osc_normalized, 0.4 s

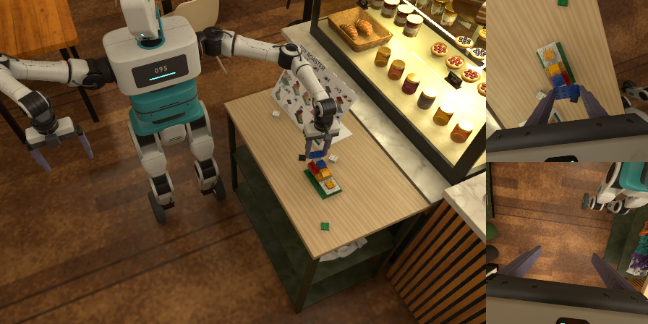R 366 -392 1150, 0 0 -100, 0 100 0, 128. L 525 485 923, -1 0 -100, -22 -98 1, 63. Base. Camera 1301 -147 2146, -56 22 -80, 39 92 -2

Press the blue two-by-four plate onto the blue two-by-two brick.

[0.000, 0.000, 0.000, 0.000, 0.000, 0.000, -1.00, 0.148, 0.093, -0.075, -0.005, 0.002, 0.360, 0.17, 0.000, 0.000, 0.000]
